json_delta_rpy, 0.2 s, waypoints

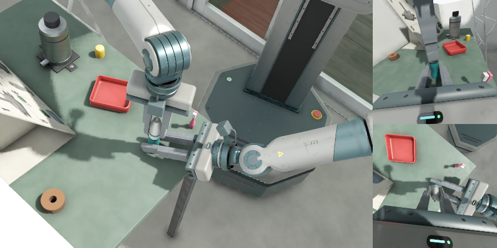R 652 -272 91, 0 0 -100, -15 99 0, 26. L 653 -280 30, 4 -93 -36, -100 -5 0, 26. Camera 1134 -122 933, -53 -9 -84, -37 92 13

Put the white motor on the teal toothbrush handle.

{"right": {"position": {"x": -0.7, "y": 0.3, "z": -2.8}, "rotation": {"roll": 0.5, "pitch": -0.1, "yaw": -34.5}, "grip": 0.15}, "left": {"position": {"x": -0.2, "y": 0.1, "z": 0.1}, "rotation": {"roll": -0.2, "pitch": -0.5, "yaw": 0.5}, "grip": 0.00}}
